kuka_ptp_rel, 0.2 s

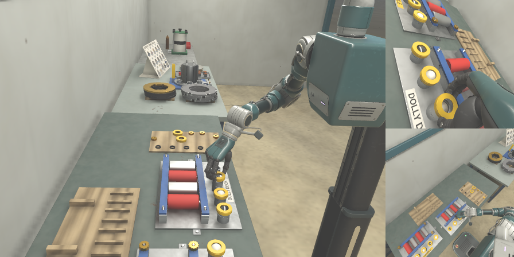R joints -10 49 -29 127 31 -52 5, 338 -120 76, 0 0 -100, 75 66 0, 43, tips 15 18 124, 24 76 125, 6 76 125, -10 43 55, -22 42 51. Torso joints 872. Base. Camera 495 815 693, -5 -91 -42, -100 3 5

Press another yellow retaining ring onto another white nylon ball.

PTP_REL {A1 0.32, A2 -0.13, A3 -0.44, A4 -0.99, A5 0.70, A6 0.20, A7 -0.43}
GRIP(27.9)
